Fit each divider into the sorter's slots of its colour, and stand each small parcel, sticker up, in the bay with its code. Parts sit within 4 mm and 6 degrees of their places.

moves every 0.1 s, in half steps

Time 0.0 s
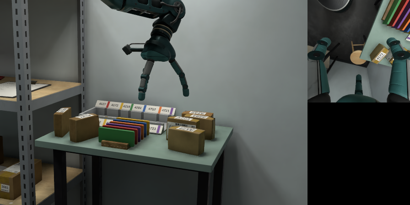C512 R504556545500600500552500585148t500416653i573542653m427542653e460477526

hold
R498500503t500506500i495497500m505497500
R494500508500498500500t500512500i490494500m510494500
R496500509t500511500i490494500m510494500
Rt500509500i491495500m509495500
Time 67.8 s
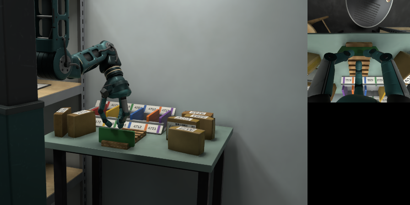C512 R470592584500600500435500576028t500478652i519511652m481511652e429536538

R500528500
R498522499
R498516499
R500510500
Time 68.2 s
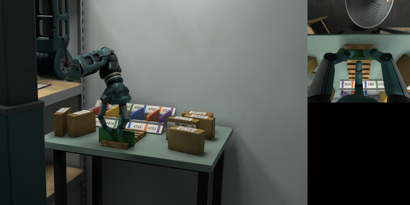C512 R470597584500600500435500576028t500478652i519511652m481511652e429536538

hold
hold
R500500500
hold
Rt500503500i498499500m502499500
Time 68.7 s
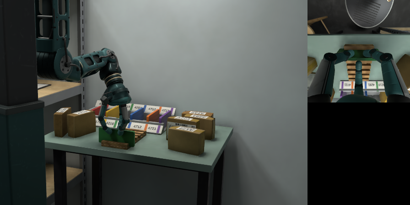C512 R470597584500600500435500576028t500478652i519511652m481511652e429536538

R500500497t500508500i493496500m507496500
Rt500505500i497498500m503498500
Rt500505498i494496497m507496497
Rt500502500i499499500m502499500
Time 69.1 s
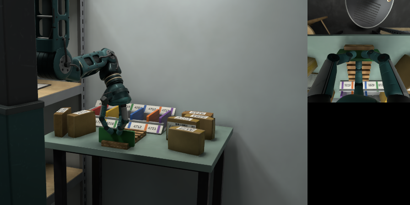C512 R470598584500600500435500576015t500485652i514508651m486508652e429536538

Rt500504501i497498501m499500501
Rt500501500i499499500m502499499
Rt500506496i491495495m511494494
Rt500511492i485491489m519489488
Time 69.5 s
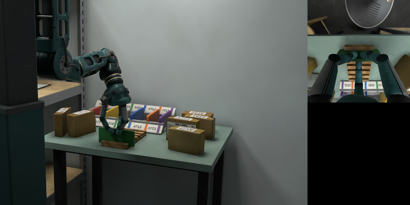C512 R470598584500600500435500576011t500488651i510506650m486508652e429536538

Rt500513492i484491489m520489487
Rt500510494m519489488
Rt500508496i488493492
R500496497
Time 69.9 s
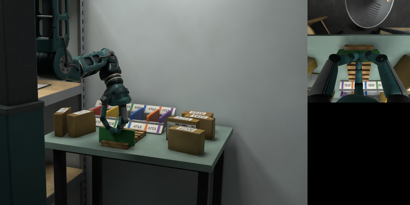C512 R470598584500600500435500576006t500492648i508504649m486508652e429536538

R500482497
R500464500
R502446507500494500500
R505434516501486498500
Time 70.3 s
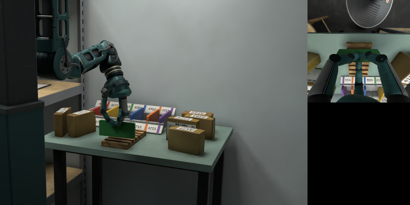C512 R470589584500600501433500574006t500492649i507504648m486508652e429536538

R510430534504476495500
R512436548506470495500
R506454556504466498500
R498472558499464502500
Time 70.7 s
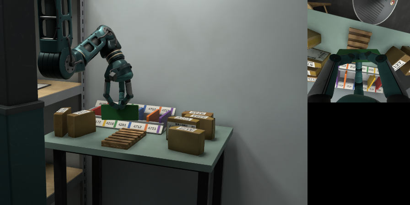C512 R472578594502600503419500558006t500492649i507504648m486508652e431536542

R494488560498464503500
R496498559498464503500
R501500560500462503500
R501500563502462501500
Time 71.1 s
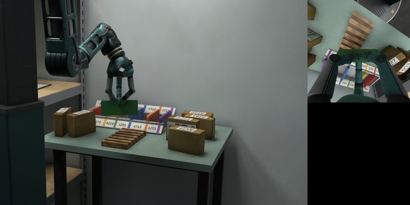C512 R471577607499600502406499534006t500492649i507504648m486508652e434536550

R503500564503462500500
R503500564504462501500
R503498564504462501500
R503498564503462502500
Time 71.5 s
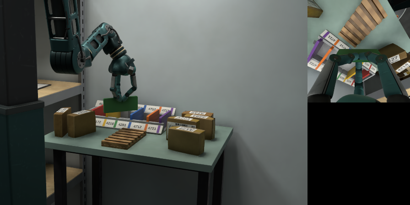C512 R472577620498600503400498508006t500492649i507504648m486508652e436535557

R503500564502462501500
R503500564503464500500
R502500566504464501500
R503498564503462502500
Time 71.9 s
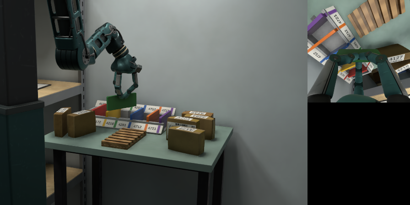C512 R472577634496600504402497481006t500492649i507504648m486508652e438533565

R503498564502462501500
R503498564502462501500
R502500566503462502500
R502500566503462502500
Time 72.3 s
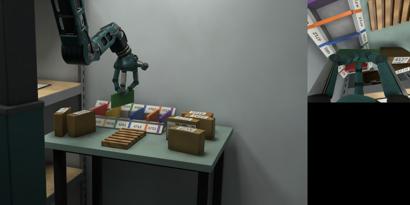C512 R472577647494600503411496455006t500492649i507504648m486508652e441530574

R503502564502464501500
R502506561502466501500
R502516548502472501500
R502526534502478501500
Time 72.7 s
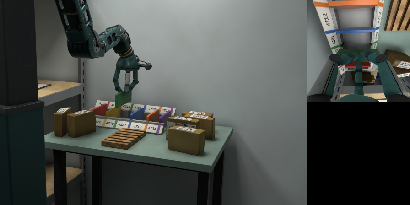C512 R473580658492600502423495436006t500492649i507504648m486508652e444525583

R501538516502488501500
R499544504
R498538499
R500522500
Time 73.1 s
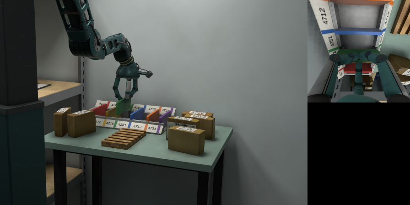C512 R473588660492600502426495433006t500492649i507504648m486508652e444524584

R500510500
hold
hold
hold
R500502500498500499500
